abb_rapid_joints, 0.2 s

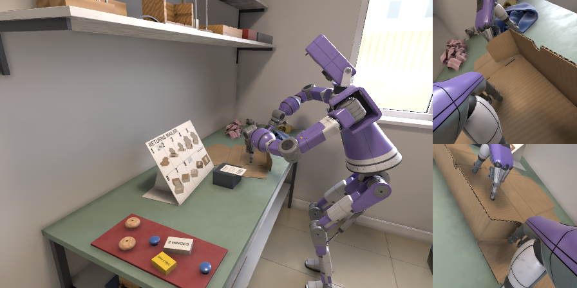R joints 119 66 -123 111 69 -29 15, 463 -234 830, -6 -4 -100, 77 63 -7, 71, tips 15 -12 123, 15 105 124, 6 44 74, -10 40 66. L joints 74 21 -55 79 73 -66 -43, 523 -9 813, 1 -2 -100, -13 99 -2, 70, tips 16 13 122, 15 -101 125, 6 -44 75, -10 -40 66. Torso joints 424. Base. Camera 309 1420 1410, 28 -90 -34, -95 -31 2
T_ROB_R: MoveAbsJ [118.6,66.1,-122.8,111.1,69.4,-28.6,15.4], vmax, fine, tool0;
T_ROB_R: g_MoveTo 71.3;
T_ROB_R: Set_thumb [15.4,-12.2,123.0];
T_ROB_R: Set_index [15.0,104.8,123.9];
T_ROB_R: Set_middle [6.0,43.5,73.9];
T_ROB_R: Set_ring [-10.1,40.4,66.2];
T_ROB_L: MoveAbsJ [74.2,20.8,-55.1,78.8,73.0,-66.5,-43.4], vmax, fine, tool0;
T_ROB_L: g_MoveTo 70.5;
T_ROB_L: Set_thumb [15.6,13.1,122.1];
T_ROB_L: Set_index [15.2,-100.8,124.8];
T_ROB_L: Set_middle [6.1,-44.0,74.6];
T_ROB_L: Set_ring [-9.8,-40.2,65.9];
Set_torso [424.0];
Set_base [0.0,0.0,0.0];

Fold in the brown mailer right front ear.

T_ROB_R: MoveAbsJ [117.3,62.6,-120.3,106.1,84.8,-28.5,-5.2], vmax, fine, tool0;
T_ROB_R: g_MoveTo 72.6;
T_ROB_R: Set_thumb [15.1,-11.9,123.4];
T_ROB_R: Set_index [15.1,107.7,123.2];
T_ROB_R: Set_middle [6.0,43.8,74.3];
T_ROB_R: Set_ring [-10.3,40.2,66.2];
T_ROB_L: MoveAbsJ [73.1,20.8,-55.6,77.7,71.9,-65.4,-42.9], vmax, fine, tool0;
T_ROB_L: g_MoveTo 55.6;
T_ROB_L: Set_thumb [25.2,9.3,122.4];
T_ROB_L: Set_index [12.6,-90.9,126.2];
T_ROB_L: Set_ring [-9.8,-40.2,65.8];
